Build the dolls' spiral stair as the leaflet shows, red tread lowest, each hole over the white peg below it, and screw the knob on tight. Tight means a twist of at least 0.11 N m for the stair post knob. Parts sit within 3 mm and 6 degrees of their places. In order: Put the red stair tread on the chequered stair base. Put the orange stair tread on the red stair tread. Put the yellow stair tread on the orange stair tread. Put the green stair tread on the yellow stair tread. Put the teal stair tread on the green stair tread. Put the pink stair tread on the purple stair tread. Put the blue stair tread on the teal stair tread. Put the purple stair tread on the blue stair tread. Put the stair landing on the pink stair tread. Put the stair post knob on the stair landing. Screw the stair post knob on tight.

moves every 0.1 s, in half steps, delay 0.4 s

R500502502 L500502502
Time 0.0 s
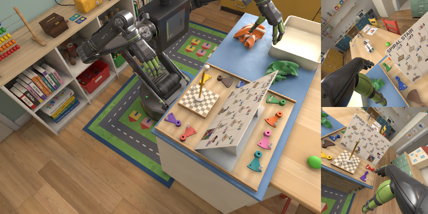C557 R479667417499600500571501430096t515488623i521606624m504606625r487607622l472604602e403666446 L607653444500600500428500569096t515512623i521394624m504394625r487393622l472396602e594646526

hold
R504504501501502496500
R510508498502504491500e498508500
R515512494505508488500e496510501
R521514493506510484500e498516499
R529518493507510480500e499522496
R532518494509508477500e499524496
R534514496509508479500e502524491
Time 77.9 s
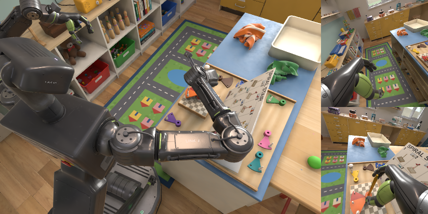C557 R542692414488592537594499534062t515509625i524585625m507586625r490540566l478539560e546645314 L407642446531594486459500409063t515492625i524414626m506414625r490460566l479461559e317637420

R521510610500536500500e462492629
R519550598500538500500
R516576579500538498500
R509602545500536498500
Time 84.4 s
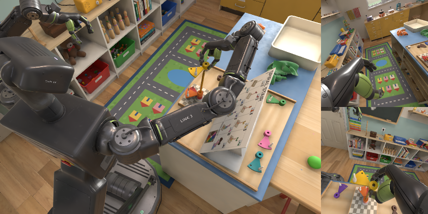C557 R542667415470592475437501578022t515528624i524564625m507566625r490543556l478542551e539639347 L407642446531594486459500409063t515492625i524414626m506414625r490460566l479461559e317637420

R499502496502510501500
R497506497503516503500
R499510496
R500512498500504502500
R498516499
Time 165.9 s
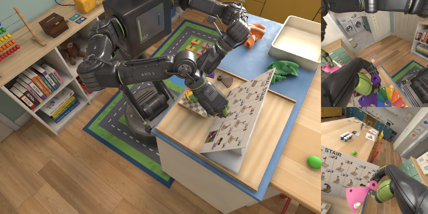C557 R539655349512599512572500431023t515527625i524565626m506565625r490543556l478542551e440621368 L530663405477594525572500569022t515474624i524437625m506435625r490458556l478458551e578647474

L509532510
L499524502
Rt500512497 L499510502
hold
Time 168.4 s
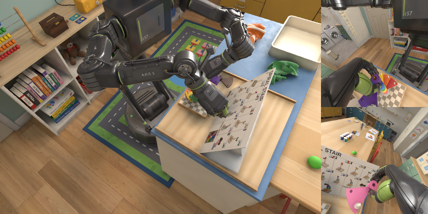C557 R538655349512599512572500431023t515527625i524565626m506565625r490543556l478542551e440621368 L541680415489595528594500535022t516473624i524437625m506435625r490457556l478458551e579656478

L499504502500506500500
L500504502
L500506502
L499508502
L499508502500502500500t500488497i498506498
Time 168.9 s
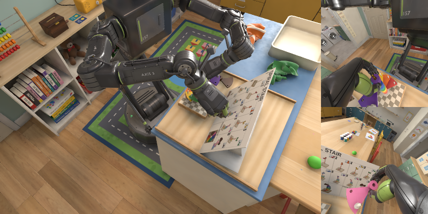C557 R539655349512599512572500431023t515527625i524565626m506565625r490543556l478542551e440621368 L541681415490595529595500532022t516473624i524437625m506435625r490457556l478458551e578657477

L499506504500506500500
L499504502500510500500
L499504502500514500500
L499502502500518500500
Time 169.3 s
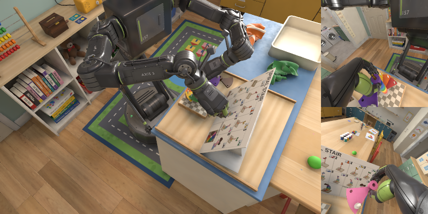C557 R538655349512599512572500431023t515527625i524565626m506565625r490543556l478542551e440621368 L541682415490595529595500532022t516473624i524437625m506435625r490457556l478458551e578657476

L499502502500510500500
L500504502500498500500e503490503
L500506502500490500500e507494511
L500506502498488500500e507502513
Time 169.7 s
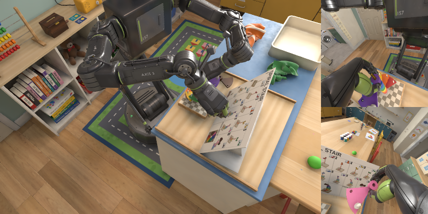C557 R538655349512599512572500431023t515527625i524565626m506565625r490543556l478542551e440621368 L541683415492595530597501523022t515473624i523437625m506435625r490457556l478458551e577657475

L500510502500488500500
L499510502500490500500
L499510504500494500500
L501510504500494500500
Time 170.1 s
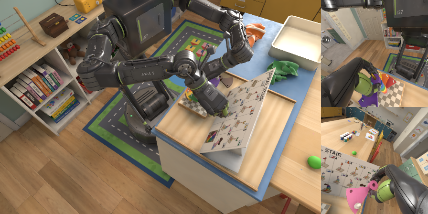C557 R539655349512599512572500431023t515527625i524565626m506565625r490543556l478542551e440621368 L541684415492595530597501525022t515473624i523437625m506436625r490457556l478458551e577656475

L500512502500494500500
L499512502
L499512502
L500512502
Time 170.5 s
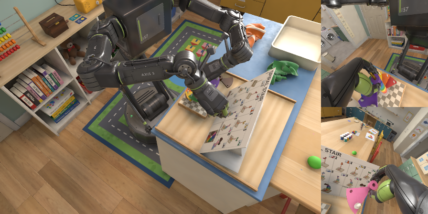C557 R538655349512599512572500431023t515527625i524565626m506565625r490543556l478542551e440621368 L541685415490595529595501531022t515473624i523437625m506435625r490457556l478458551e578657477

L500510502
L499510502
hold
Lt499488497
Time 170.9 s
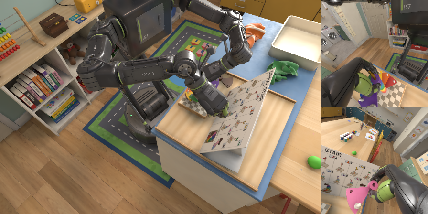C557 R538655349512599512572500431023t515527625i524565626m506565625r490543556l478542551e440621368 L541688415489595529594501533022t515473624i523437625m506435625r490457556l478458551e578659478

hold
hold
Lt500494499i500503500m500504499
L499500502t501500500i500500501m500501500
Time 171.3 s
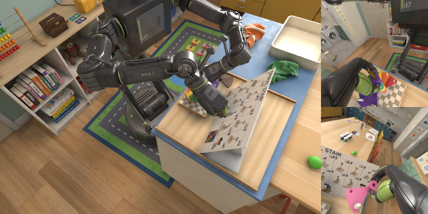C557 R538655349512599512572500431023t515527625i524565626m506565625r490543556l478542551e440621368 L541689415489595529594501533022t515473624i523437625m506435625r490457556l478458551e578660478

Lt500502500i500498500m500498500
L499500504t500504500i500496500m500496500
L499496504t500510500i500487499m500488499r500501502l500501501
L499490502m500488500r500502506l501503503
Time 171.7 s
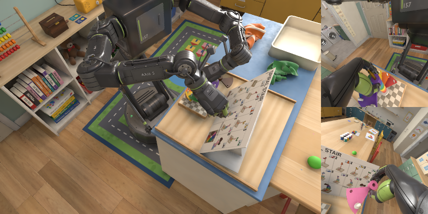C557 R538655349512599512572500431023t515527625i524565626m506565625r490543556l478542551e440621368 L541689415489595529594501533023t515474624i523437625m506435625r490457556l478458551e578660478

L499472502t500505500m500492500r500501504l500501504
L499456502m500498500r500501503l500501503
L499450502r500501505l501501506
L499454502
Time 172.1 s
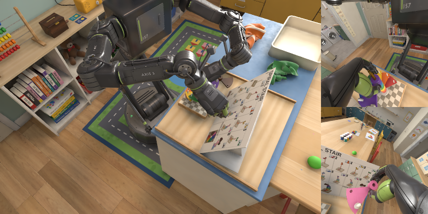C557 R539655349512599512572500431023t515527625i524565626m506565625r490543556l478542551e440621368 L541688415489595529594501533033t515478624i523432626m506430625r490458556l478458551e578659478

L499472502r500500504
hold
Lr500500501
L500502502
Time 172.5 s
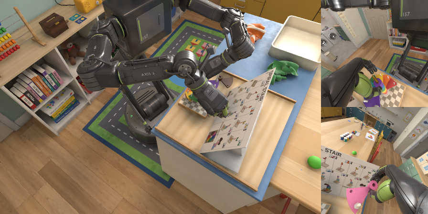C557 R538655349512599512572500431023t515527625i524565626m506565625r490543556l478542551e440621368 L540679415489595529594501533046t515484624i523423625m506423625r490460563l479461557e579656477

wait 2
L499478502500496500500t500508500i500491500m500492500
L501454506498488499500
L510440516495472497500
L521442528495454497500e536474563
